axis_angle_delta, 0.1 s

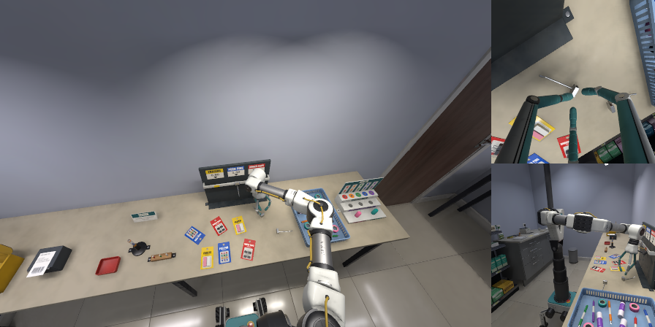R 618 -207 65, -18 -10 -98, -85 -48 21, 28, tips 0 -7 200, 24 13 199, -24 14 200. Base. Camera 67 -20 1101, 69 -11 -72, -15 -99 0

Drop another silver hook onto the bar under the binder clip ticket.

position: -0.2 -0.2 -2.1; rotation: 0.01 -0.08 1.00 2.6; gripper: 2.8; thumb: 0.0 0.0 0.0; index: 0.0 0.0 0.0; middle: 0.0 0.0 0.0
base: 0.0 0.0 0.0
